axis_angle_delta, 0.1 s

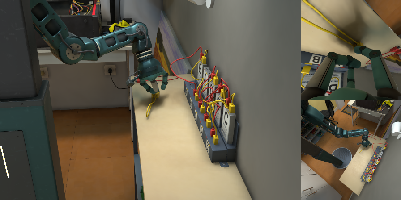R 290 -449 41, 26 -30 -92, 97 6 25, 23, tips 0 16 118, 15 9 152, -22 13 152. Base. Camera -957 -283 688, 87 -10 -48, -11 -99 0

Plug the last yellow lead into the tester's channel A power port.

position: 0.0 0.0 -0.3; rotation: -0.06 0.60 0.79 0.1; gripper: 2.3; thumb: 0.1 0.0 0.0; index: 0.0 0.0 0.0; middle: 0.0 0.0 0.0
base: 0.0 0.0 0.0
